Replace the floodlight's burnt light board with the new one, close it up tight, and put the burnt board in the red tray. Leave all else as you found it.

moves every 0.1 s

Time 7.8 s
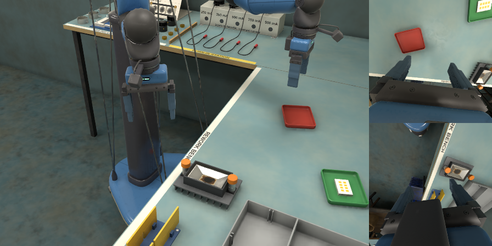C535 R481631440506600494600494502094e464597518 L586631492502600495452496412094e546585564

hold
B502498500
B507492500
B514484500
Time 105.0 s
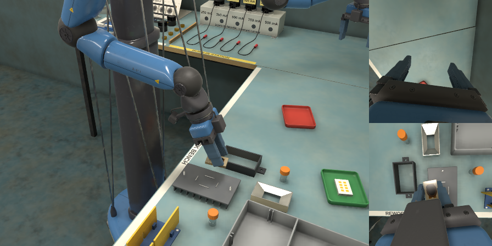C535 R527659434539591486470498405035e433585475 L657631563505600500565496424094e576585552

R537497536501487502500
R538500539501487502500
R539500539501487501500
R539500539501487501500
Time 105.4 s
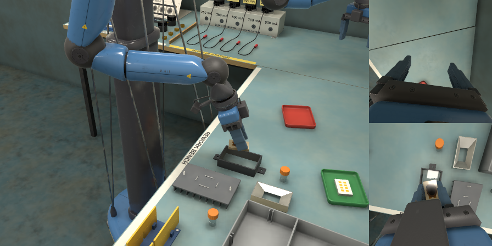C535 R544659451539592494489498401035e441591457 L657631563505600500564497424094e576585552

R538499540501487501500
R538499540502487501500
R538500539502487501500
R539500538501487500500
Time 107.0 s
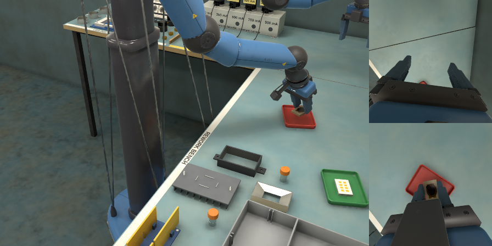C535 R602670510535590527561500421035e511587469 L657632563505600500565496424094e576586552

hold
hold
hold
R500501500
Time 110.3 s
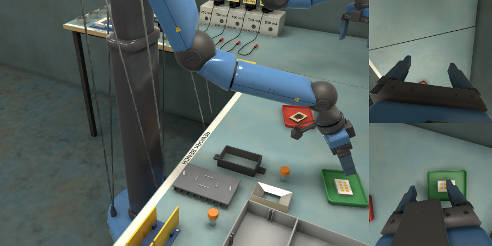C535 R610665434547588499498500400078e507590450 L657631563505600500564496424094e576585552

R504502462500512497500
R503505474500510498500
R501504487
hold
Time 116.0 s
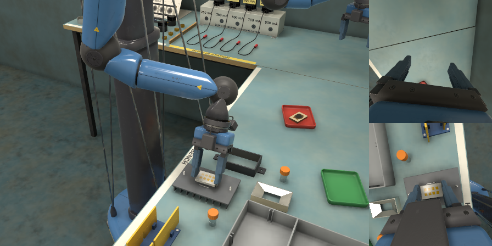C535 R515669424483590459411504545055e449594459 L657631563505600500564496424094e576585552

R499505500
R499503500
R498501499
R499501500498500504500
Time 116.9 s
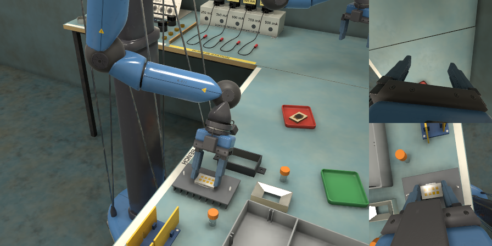C535 R515671424478587455411500545055e452594458 L657631563505600500564496424094e576585552

R500501500500500500516
hold
hold
hold
hold
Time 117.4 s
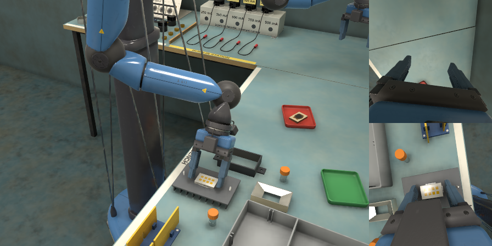C535 R515671424478587455411500545071e452595458 L657631563505600500565496424094e576586552

hold
R499498500
R499494500
R501489500501499500507
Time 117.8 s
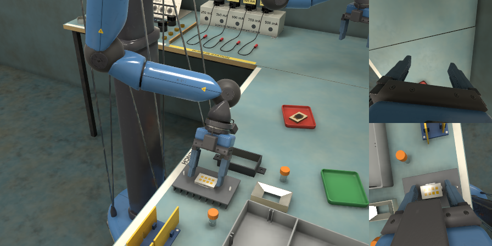C535 R514670424478587456410500544071e452594458 L657631563505600500564496424094e576585552

R508483499503497497500
R516480497505494493500
R528486494506492490500
R539494492506491488500
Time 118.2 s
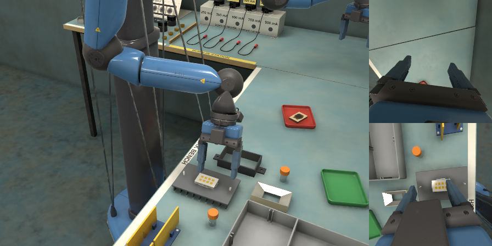C535 R524663422493592461407508536078e451594459 L657631563505600500564496424094e576585552

R545499491506490488500
R543500491506487490500
R526500494502473501500
R508500498498457512500
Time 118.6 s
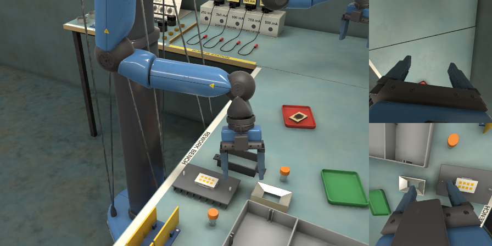C535 R539663419508594467401510504078e458595460 L657631563505600500564497424094e576585552

R500500501496450516500
R499499501495449517500
R499499500494449518500
R503500499495451516500
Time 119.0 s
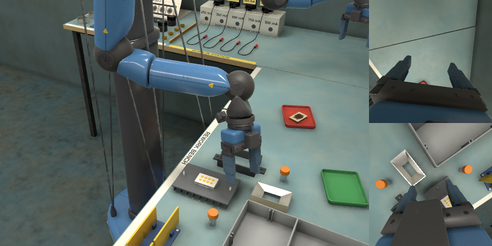C535 R539663419509594467428484433078e457595460 L656631563505600500564496424094e576585552

R520501496499466504500
R536500493503482493500
R540501492504489488500
R536504493504491487500
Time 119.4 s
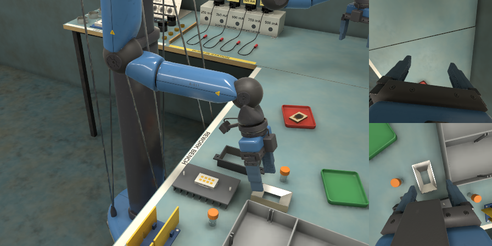C535 R553664416527593475449492414078e463596459 L657631563505600500564496424094e576585552

R525509496503492488500
R514512498502493490500
R505509500502496494500
hold
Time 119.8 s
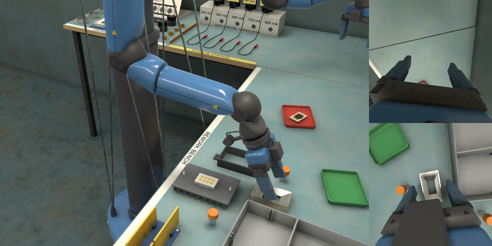C535 R559668415540590481456500410078e465596459 L657631563505600500564496424094e576585552

hold
hold
R500506500
R499513501
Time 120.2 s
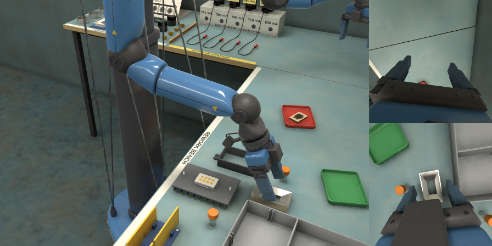C535 R559670415540590481456500410078e465596459 L657631563505600500564496424094e576585552

R499515501
R500514500
R500511500
R500508500500500500460
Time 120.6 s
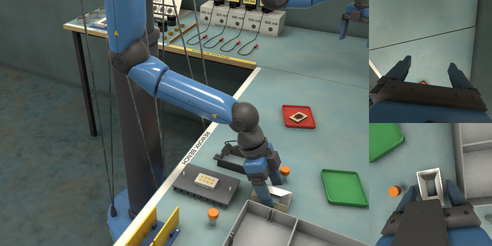C535 R559675416540590481456500410078e467597458 L657631563505600500564496424094e576585552

R500504500500500500460
R500502500500500500460
hold
hold
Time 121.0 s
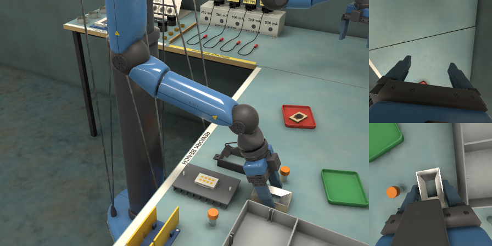C535 R559676416540590481456500410058e467597458 L657631563505600500564496424094e576585552

R500499500500500500460
R500500500500500500490
R500500500500499500490
R499500500500500500490
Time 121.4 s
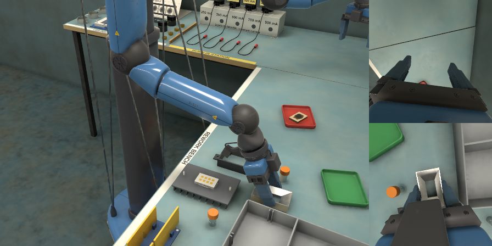C535 R559676416540590481457500410055e467597458 L657631563505600500564496424094e576585552

hold
hold
hold
R500489500
R497478501
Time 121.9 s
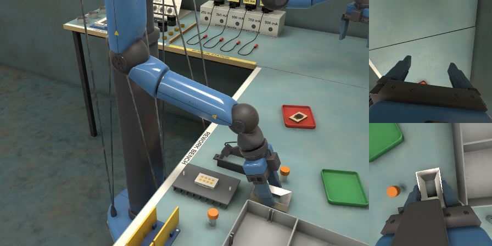C535 R559675415540590481456500410055e467597458 L657631563505600500564496424094e576586552

R484476504
R470480507
R460487510
R454493511
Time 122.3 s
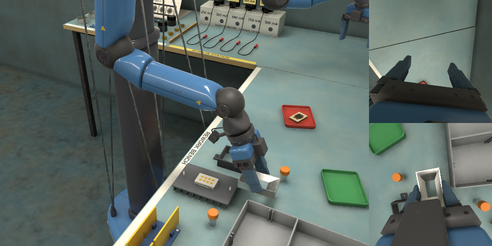C535 R547666418539590481456500410055e455594465 L657631563505600500564496424094e576585552

R452497511
R453499511
R457499510
R461500509
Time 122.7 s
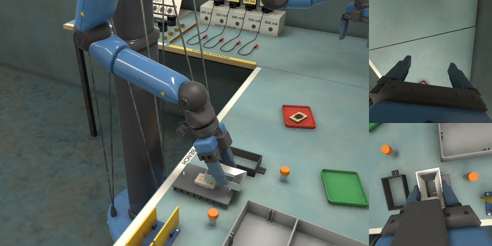C535 R527665423540590481456500410055e440588477 L657631563505600500564496424094e576585552

R470503507
R480506505
R490504503
hold
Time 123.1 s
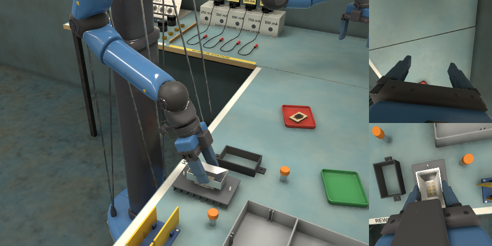C535 R517666426540590481456500410055e438584486 L657631563505600500565496424094e576585552

hold
hold
R499503500
R498507501
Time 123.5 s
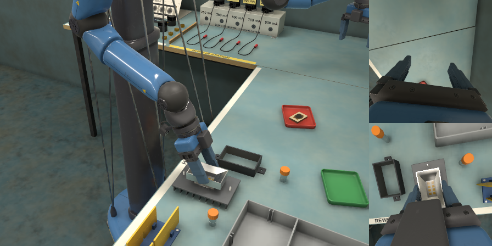C535 R517666426540590481456500410055e438584486 L657631563505600500564496424094e576585552

R499509501
R500508500
R500506500
R500504500
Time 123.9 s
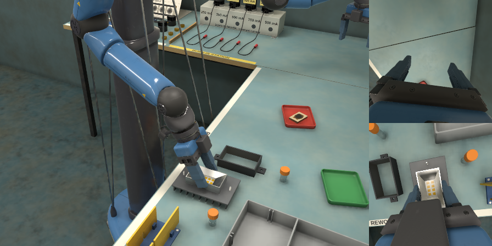C535 R517671426539590481456500410055e439585485 L657631563505600500564496424094e576585552

R500502500
R500501500
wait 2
R500501500500500500516
hold
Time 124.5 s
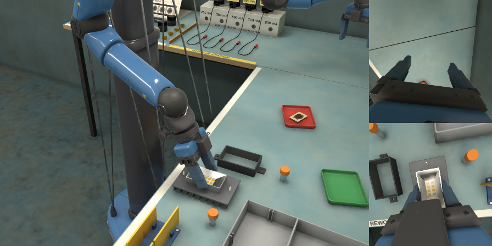C535 R517671426539590481456500410055e439585485 L657631563505600500564496424094e576585552

hold
hold
hold
hold
R500495500
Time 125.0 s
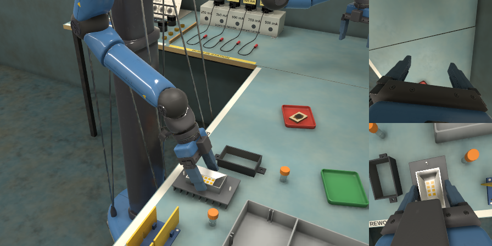C535 R517671426539590481456500410071e439585485 L657631563505600500564496424094e576585552

R500485500
R505481506500500500523
R515484515
R523491522
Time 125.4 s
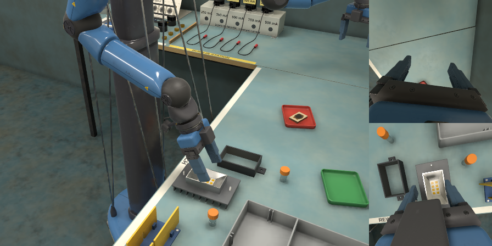C535 R520664429539590481456500410077e433584480 L657631563505600500564496424094e576585552

R527496525
R528499527
R531501529
R534502532
